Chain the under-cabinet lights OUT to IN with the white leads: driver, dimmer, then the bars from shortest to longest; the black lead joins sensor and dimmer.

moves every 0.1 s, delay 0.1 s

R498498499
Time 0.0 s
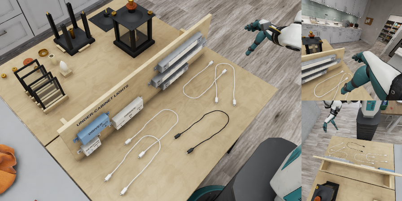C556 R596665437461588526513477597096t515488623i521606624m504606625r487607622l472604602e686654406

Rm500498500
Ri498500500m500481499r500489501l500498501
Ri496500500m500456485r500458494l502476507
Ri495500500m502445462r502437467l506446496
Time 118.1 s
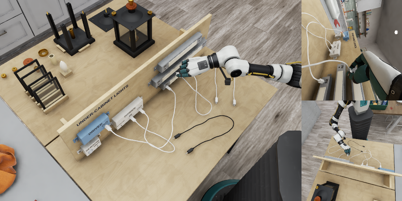C556 R530710431431565532434461436001t517534624i516556626m507545563r490543556l478542551e654701418

R486498504501498503500t501513495i502487495l500500499
R492499503t500509497i498490496
Rt503509497i495489495
Ri500490496
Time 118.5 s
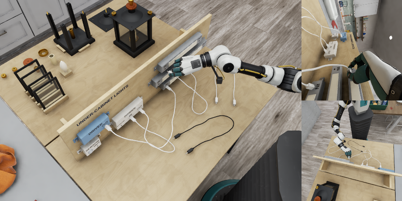C556 R524710433428562530437459434002t515534624i516557626m507545563r490543556l478542550e649703416

R500498499
R500498499
hold
hold
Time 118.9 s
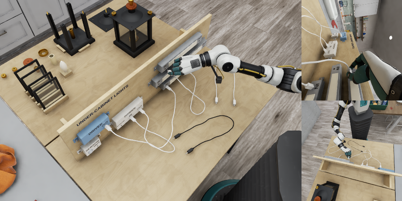C556 R524710433428562530437459434002t517534624i516557625m507545563r490543556l478542550e649703416

hold
hold
hold
R501498498
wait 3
R499499500500498500500t500510497
R498499501500495500500
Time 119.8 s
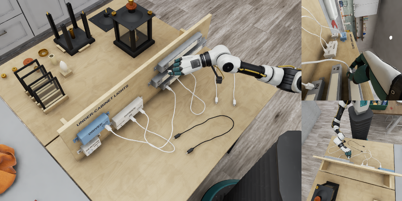C556 R524710433428562530437459434002t517534624i516557625m507545563r490543556l478542550e649702417

R498498502500494500500
R497497502500494500500
R496497503
R496497503
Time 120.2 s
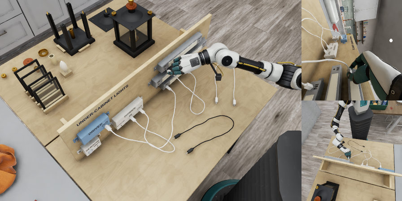C556 R523710434426562524443459429002t516534624i516557625m507545563r490543556l478542550e647700419

R496498503
R496499503
R497498503t501511497i502489497
Rt500514496i502487496
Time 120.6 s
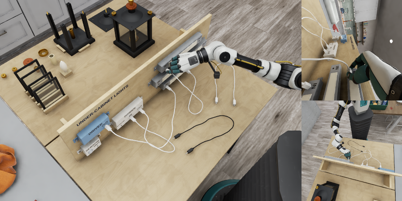C556 R522710436426562524443459429002t517534624i516557625m507545563r490543556l478542550e645699419

Rt500516495i502484494
Rt500518494i503482493
Rt501519493i504479491
R498500501t501521492i504478490
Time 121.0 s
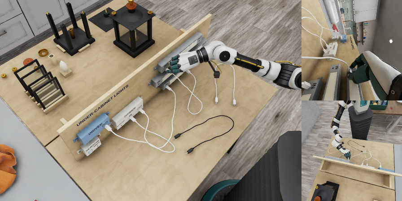C556 R522710436425562524443459429001t517535624i516557626m507545563r490543556l478542550e645699419

R497500501t501525489i505474487l501500501
R496501502t502533484i506467482
R494501503t502534483i506467481
R493501504
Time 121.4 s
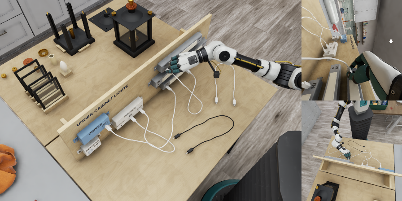C556 R521710436425562524443459429000t517535624i517556626m507545563r490543556l478542551e644700419

R493501505i506466481
R492500507
R492500508
R492500507t502532484i507465480
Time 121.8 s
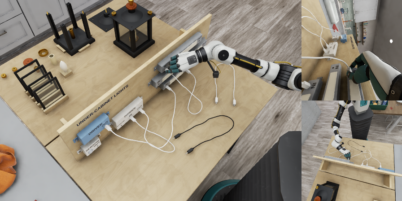C556 R521710436425562523443459429000t518536623i517557626m507545563r490543556l478542551e642700418

hold
hold
hold
hold
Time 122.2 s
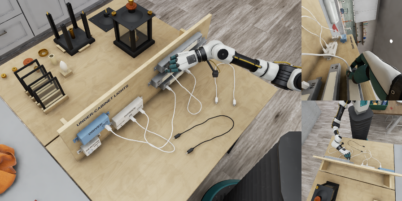C556 R520710437425563523443459429000t520537623i516557626m507545563r490543556l478542551e642700418

R495502506t500533483i508463478
R496502506
R496502507
R496502509
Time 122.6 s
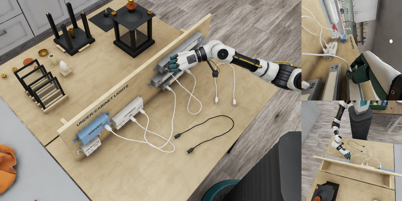C556 R520710437425562523444459429000t520537623i516557626m507545563r490543556l478542551e642699419

R495502509
R495502509
R495503508
R496502508
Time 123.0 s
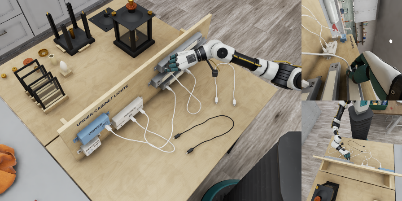C556 R520710438425562523444458428000t520538623i516558626m507545563r490543556l478542551e642699419

hold
hold
hold
R498500502
R501499497t500524489i506469485
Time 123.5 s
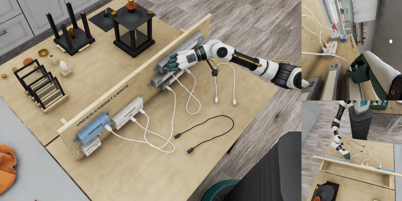C556 R520710438425562523444458428000t520538622i516559626m507545563r490543556l478542551e642699419

R501499497t500509497i502489496
Rt501499500i500501500
Rt501497500i500503500
Rt500495500i499504500
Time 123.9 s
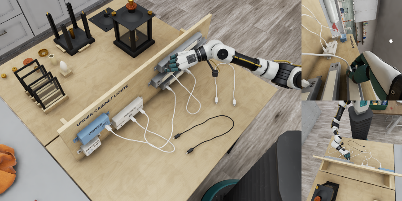C556 R520710438425562524443459429001t520537623i516561627m507545563r490543556l478542551e643699419

Rt497490501i499507499m500499505r500498503l501498502
R500498498t496493501m500499504r500499503l501498506
Ri500503499m499499508r500498506l500499504
Rt497499501i500499500r500499503l500499503
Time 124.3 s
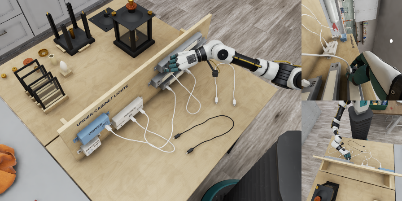C556 R520710438426562524443459429012t517528624i515568626m507544567r490542559l479540555e643699419

Rm500501504l500500502
Rm500500502r500500502
Rm500500502l500500502
Rm500500502r500500502
R501497498m500500502r500500502l500500502
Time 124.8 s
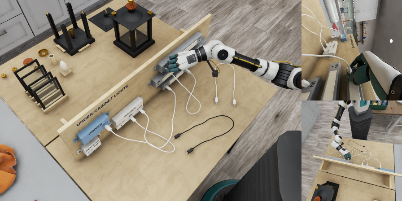C556 R520710437426562524443459429012t515528625i515567626m506543573r490541564l478539558e643699419

R507492496
R515486493r500500502
R524482487496500498500r500499501
R529482481491501495500
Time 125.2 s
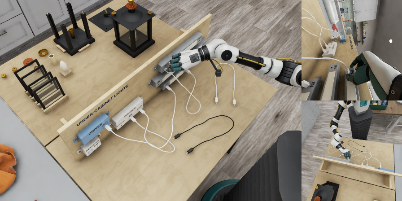C556 R526706435426564523442458430012t515528625i515567626m506543574r490541566l478539559e651695423

R530487476486502492500
R527494473483502490500
R523500473480501488500
R520503474479501487500
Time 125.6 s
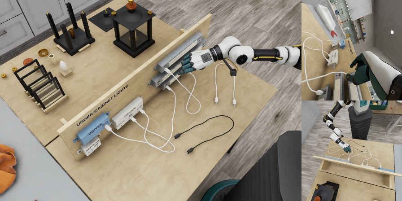C556 R538703424436577508434452442012t515528625i515567626m506543574r490540566l478539559e663679432

R517505476479502485500
R515507477480502484500
R513507480481501484500
R510506483484501486500
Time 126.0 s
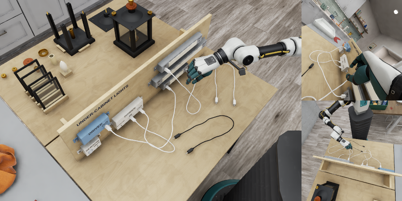C556 R546707414455588485422453458012t515528625i515567626m506543574r490540566l478539559e665670435

R507504487489501489500
R504502490492501492500
R502500495
hold
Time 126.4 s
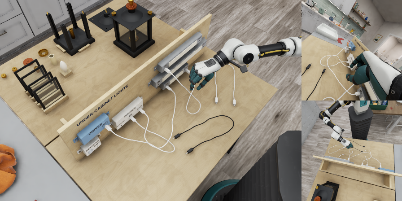C556 R549709410465590474416458465012t515528625i515567626m506543574r490540566l478539559e665671435

hold
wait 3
R498499498
hold
hold
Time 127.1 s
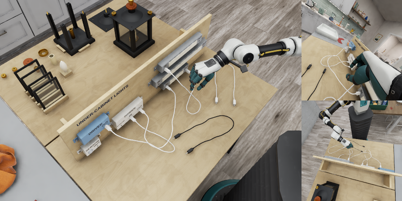C556 R548709410465590474417457465012t515528625i515567626m506543574r490540566l478539559e664672434

hold
B499498496
B496492484
R500499499 B492483468
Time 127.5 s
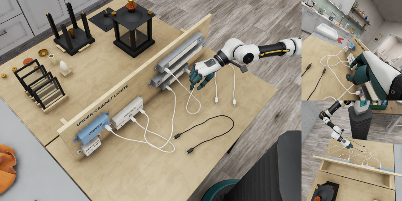C556 R551709413465590475416458466012t515528625i515567626m506543574r490540566l478539559e668672435

B488476454
R504499502499500500500 B486472445
B486471445
B487474450
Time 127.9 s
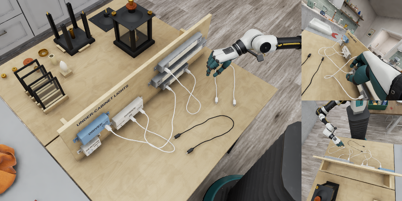C556 R576709437461590480412458480012t515528625i515567626m506543574r490540566l478539559e694672440

B489479459
B493487474
hold
hold
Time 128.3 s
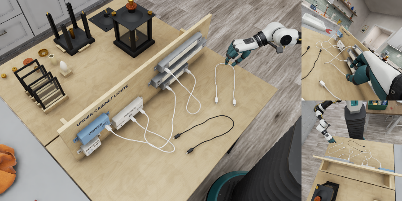C556 R592709447460590483410457488012t515528625i515567626m506543574r490540566l478539559e709673440

hold
hold
hold
R502499501500500500500
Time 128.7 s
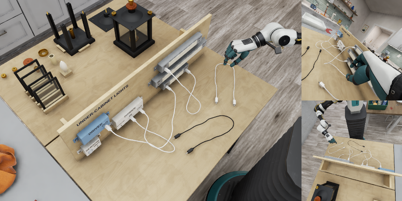C556 R590709447460590483410458487012t515528625i515567626m506543574r490540566l478539559e709673440

hold
hold
hold
hold
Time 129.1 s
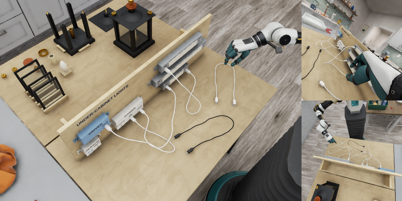C556 R591709447460590483410458487012t515528625i515567626m506543574r490540566l478539559e709673441

R497505498498503498500
R496512497494505497500
R495519495490507495500
R494524494487509492500
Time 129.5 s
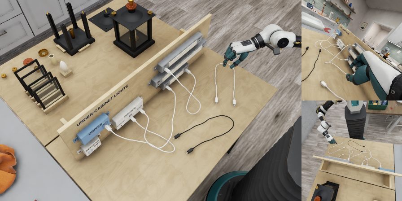C556 R590714446463590478408461496012t515528625i515567626m506543574r490540566l478539559e707683436

R493528494484509491500
R493531494481507490500
R493532495480505489500
R493531495479503490500
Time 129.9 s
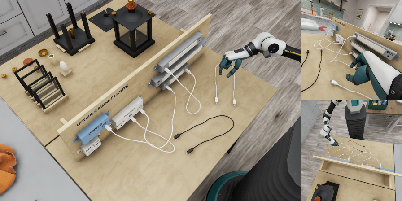C556 R588727443473586458404477515012t515528625i515567626m506543574r490540566l478539559e696700427

R494532494479501491500
R494533494480499491500
R495531494483497492500
R495527493486497494500
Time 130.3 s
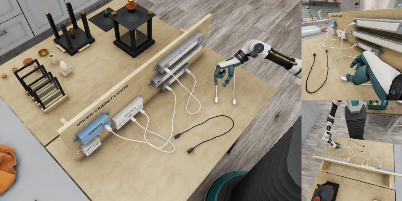C556 R586741440483573434402494518012t515528625i515567626m506543574r490540566l478539559e683708422

R497522493491497496500
R498517494495498497500
R500511496
R500506497
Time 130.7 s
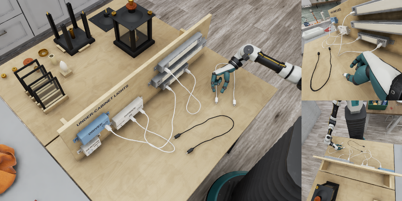C556 R585749437489567426401500515012t515528625i515567626m506543574r490540566l478539559e676710420

R500502498
hold
hold
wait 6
R502498499
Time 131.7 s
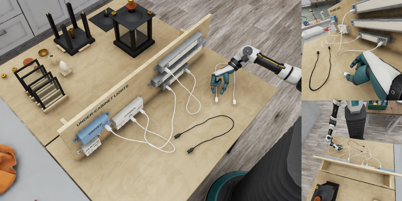C556 R585750437489567427401500516012t515528625i515567626m506543574r490540566l478539559e676710419

hold
hold
hold
R500503496503500500500
R500508493506500500500
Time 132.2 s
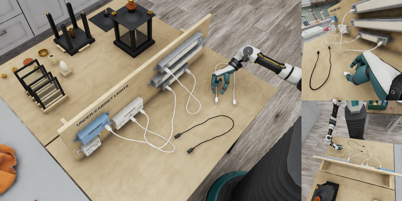C556 R585750437489567427401500516012t515528625i515567626m506543574r490540566l478539559e677711419

R499512491508500499500
R499512491508500499500
R499511492505500499500
R500511494
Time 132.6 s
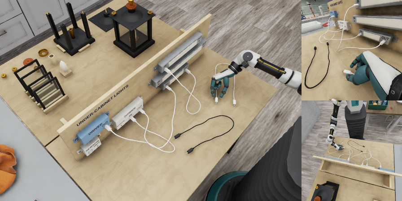C556 R585755434489575434401500515012t515528625i515567626m506543574r490540566l478539559e677714414

R500508496501500500500
R500504497
hold
R500500498t499499500
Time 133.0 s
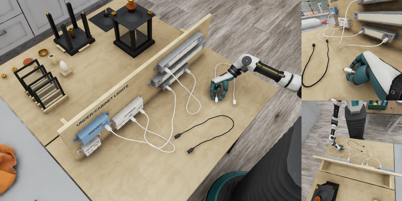C556 R585758433490575435401500515012t516528625i515567626m506543574r490540566l478539559e677715413

Rt499505500i500494500
hold
Rt499506500i500493500
Rt499506500i501493500
Rt499506500i501493500
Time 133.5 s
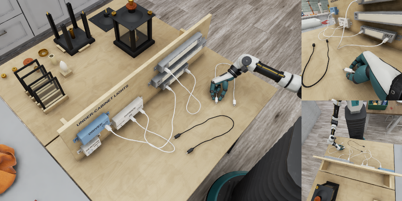C556 R585758433490575435401499515004t516532625i515561626m506543574r490540566l478539559e676715413

Rt499506499i501494499
Rt499509496i501490496m500500499
Rt500518493i503482492m500500497r500500497l501500498
Rt501525490i504476489
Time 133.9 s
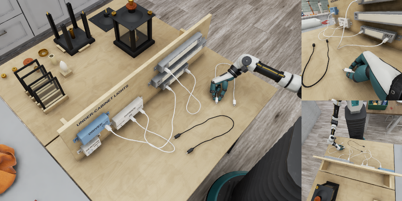C556 R585758433490575435401500515001t516534625i516557626m506543574r490540566l478539559e677715413

Ri504478490m500500497r500500497l501500497
Rm500500497r500500497
Rt501523491m500500497r500500497l501500498
Rm500500497r500500497l500500498
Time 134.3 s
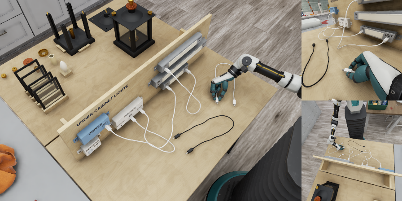C556 R585759433490575435401500515000t517535625i518557626m506543569r490540562l479540556e677715413

hold
Rm500500497r500501497l500500498
R500494500
R500484503t502523491m500500497l500501498
R499474508498503497500t503520493i502481492m500501498r499501498l500501498
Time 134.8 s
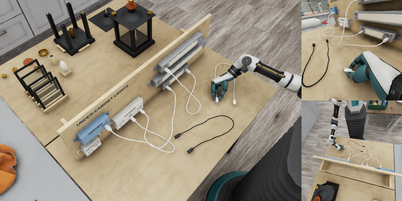C556 R585756434490575435401500515000t515535624i518557626m506543565r491541558l479540553e677714414

R498469512494508492500t502513495i500487495m500501498
R498469514491514487500t502511496i499489496l500501499
R498470516490518485500t503511497m500501499r500502499l500501499
R498472518489521484500i501490497
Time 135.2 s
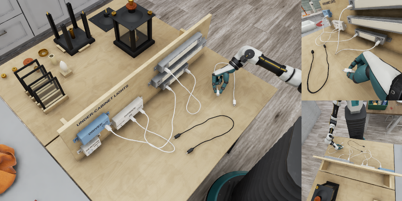C556 R584745439490570430405515529001t516534624i516557626m506544563r490541556l478541551e677710419

R498475518489522484500
R498476518489524484500
R498478517490525485500
R498479516490526487500i502488496
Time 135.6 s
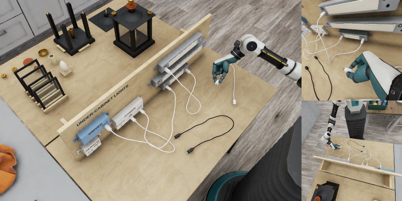C556 R583735447480562424426541553001t517535625i516558626m506545563r490543556l478542551e676707423

R498480516491527488500
R498480515491528489500
R498480515491529490500
R498482515491529492500
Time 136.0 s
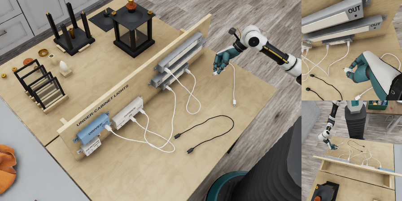C556 R581727454460557428460560569001t517535625i516558626m506545563r490543556l478542551e675705425

R498482515492530493500
R498482514493530494500
R497483514493531495500
R495484514493531497500t500510497
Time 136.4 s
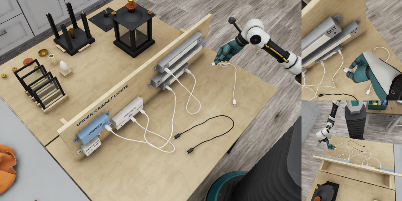C556 R580720462437554444498570571001t517535625i516558626m506545563r490543556l478542551e673705426

R494485515493531498500
R493485515493531499500
R492486515494531500500
R491488515495529501500
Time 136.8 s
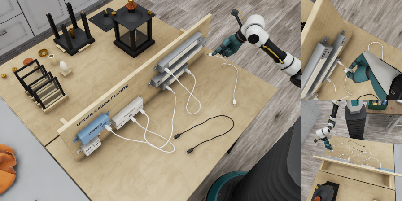C556 R576714470419552472529577557001t517535625i516558626m506545563r490543556l478542551e665706423

R490491514496526501500t500511496i502486495
R489493513497520502500t500510497i502488496
R489496512498513501500t500512496i502487495
R491497510499507501500t501511497i502488496
